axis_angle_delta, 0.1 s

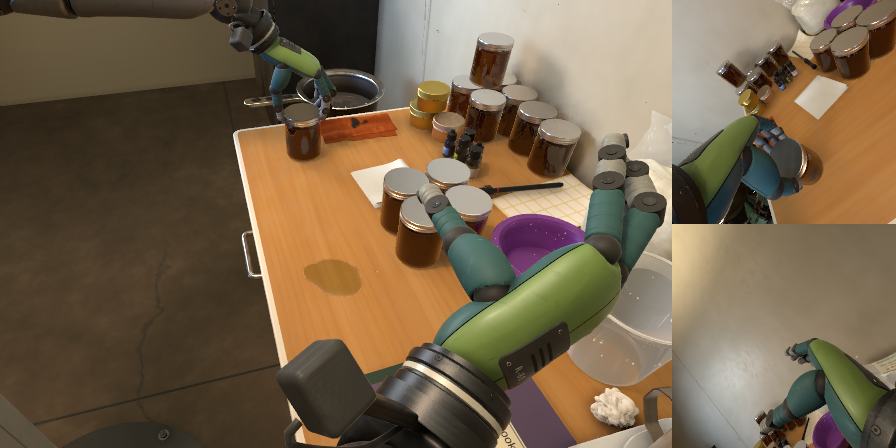R 538 -277 1001, 55 83 9, 75 -54 39, 96, tips 15 -12 123, 21 106 124, 4 106 125, -13 107 122, -28 104 102. L 623 252 771, 0 1 -100, -93 37 0, 60, tips 16 -9 124, 21 -83 125, 4 -84 125, -12 -78 121, -27 -79 109. Camera 314 -427 1181, 36 64 -68, 87 -49 1

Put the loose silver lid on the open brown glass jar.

right position: 0.1 0.0 0.0
left position: -0.2 0.1 -0.8; rotation: 0.00 0.00 -1.00 20.0; gripper: 4.5; thumb: 0.2 -4.1 -1.0; index: -0.1 2.2 -0.4; middle: 0.1 1.5 -0.2; ring: 0.0 0.3 -0.1; little: 0.0 0.0 0.0
